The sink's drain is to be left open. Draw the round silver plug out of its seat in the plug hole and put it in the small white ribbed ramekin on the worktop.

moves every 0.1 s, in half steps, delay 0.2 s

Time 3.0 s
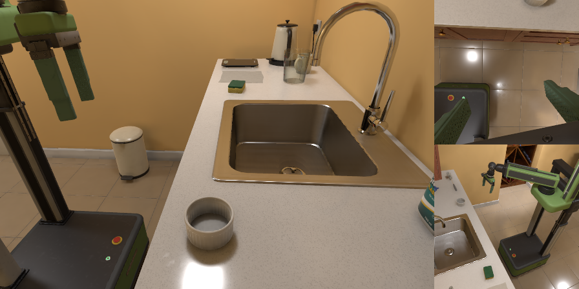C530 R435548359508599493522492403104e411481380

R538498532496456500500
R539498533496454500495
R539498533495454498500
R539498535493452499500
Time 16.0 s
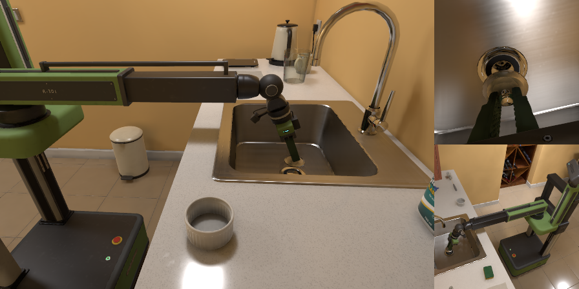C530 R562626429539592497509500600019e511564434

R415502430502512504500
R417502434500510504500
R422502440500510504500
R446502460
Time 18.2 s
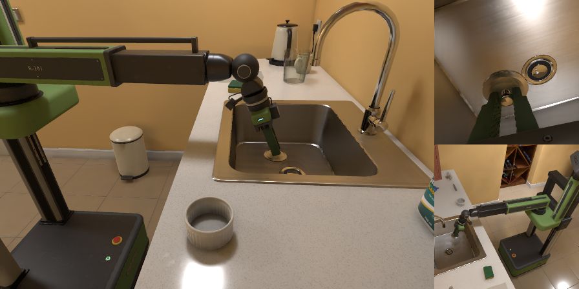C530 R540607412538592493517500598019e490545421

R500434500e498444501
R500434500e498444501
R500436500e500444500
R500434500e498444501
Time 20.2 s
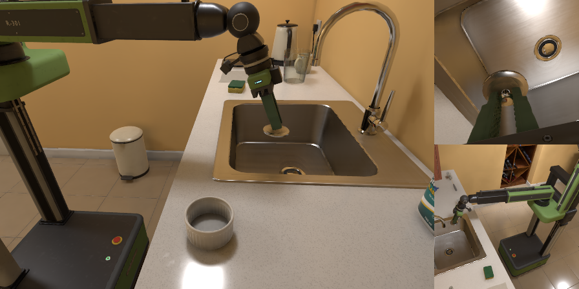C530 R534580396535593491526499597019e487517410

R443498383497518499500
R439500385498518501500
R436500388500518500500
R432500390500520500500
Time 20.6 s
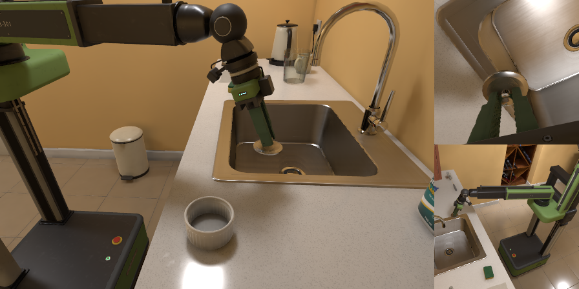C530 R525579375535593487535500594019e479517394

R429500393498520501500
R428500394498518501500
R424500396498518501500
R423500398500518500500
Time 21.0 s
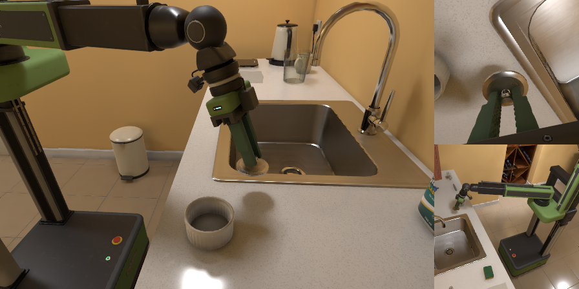C530 R513579356533593483546500589019e470517380

R424500406500518500500
R429500417498516501500
R443500435498512501500
R458500453498510501500
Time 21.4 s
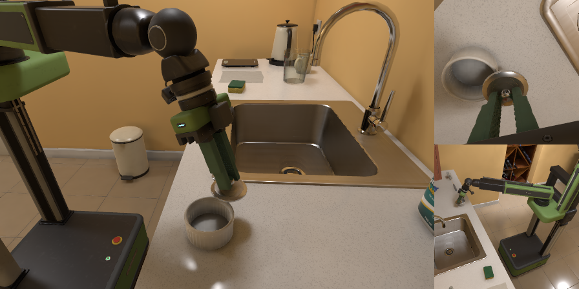C530 R500579338531593480555499584019e459517367

R475500474
R488500488
hold
hold
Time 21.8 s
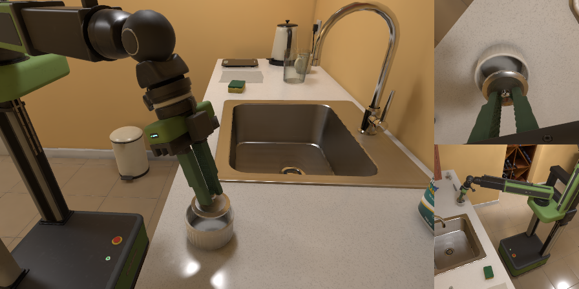C530 R493579331530593478559500580019e453517360

hold
R501504502
R501518502e500518500
R500536500e500536500
R500552500e503548497
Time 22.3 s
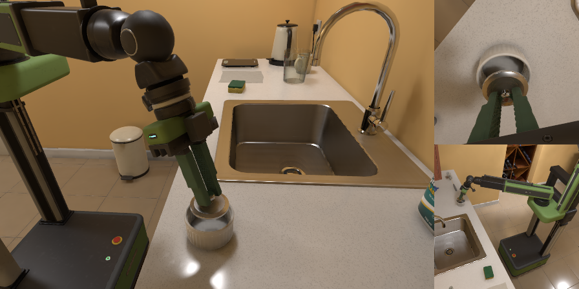C530 R493580330530593478560500580019e453518360

R500562500e505554496
R500562500e503556497
R502554499e498556501
R502538499e498540501
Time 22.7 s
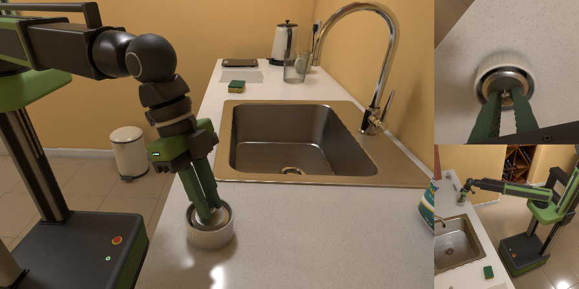C530 R493589330529593478560500580019e453527360

R500518500
hold
hold
hold
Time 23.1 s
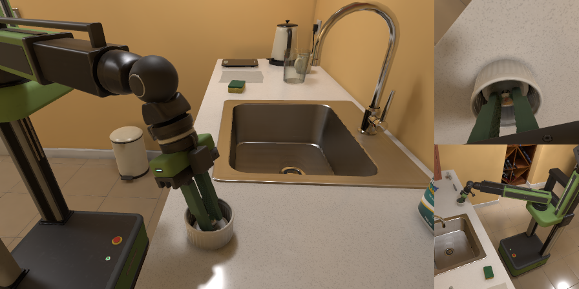C530 R493594330530593477560500580019e453532360

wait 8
R500500500500500500512
hold
hold
hold
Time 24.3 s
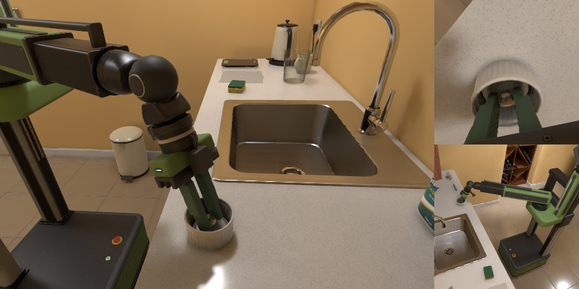C530 R493594330530593477560500580031e453532360

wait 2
R500498500
R500490500e500490500
R500474500e500474500
R500454500e498458501
R500438500e495448504
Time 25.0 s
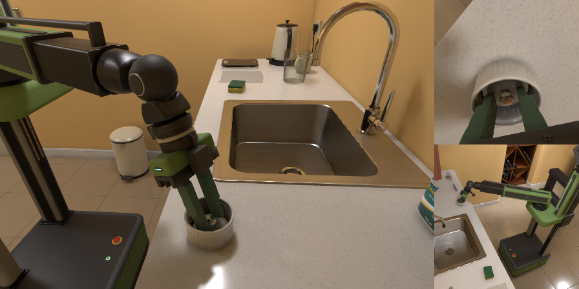C530 R493593330530593477560500580031e453532360

R500432500e493444505
R500432500e495444504
R502434499e497444503
R502436499e500444500
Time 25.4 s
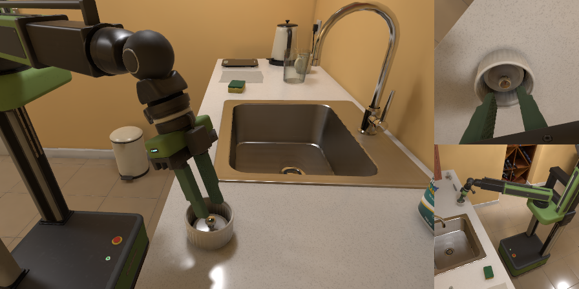C530 R493583330531592477560500580031e452521361

R502446499e505444496
R500462500e507458495
hold
hold
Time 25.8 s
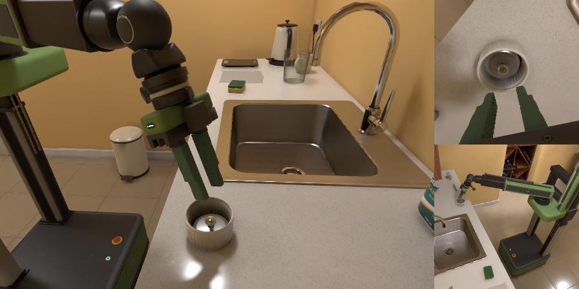C530 R493573330530593477560500580031e453511360

hold
hold
hold
hold
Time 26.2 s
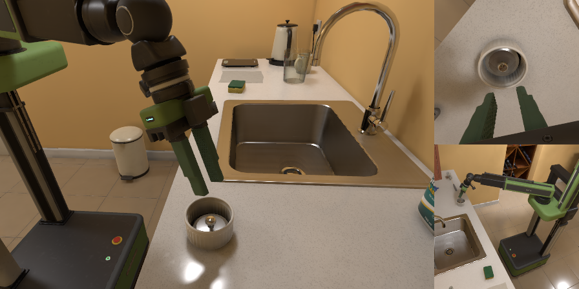C530 R493573330530593477560500580031e453511360

hold
hold
hold
hold
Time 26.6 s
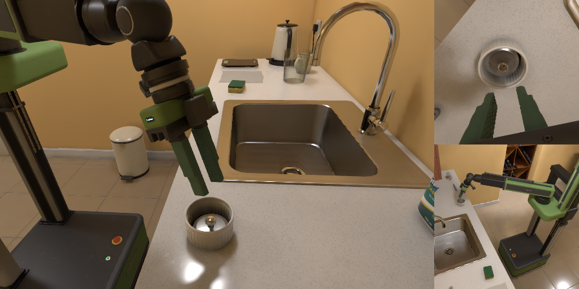C530 R493573330530593477560500580031e453511360

hold
hold
hold
hold
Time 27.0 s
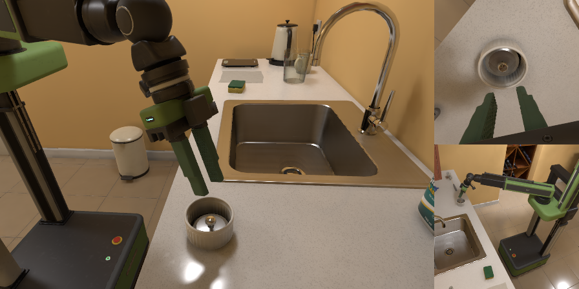C530 R493573330530593477560500580031e453511360

done
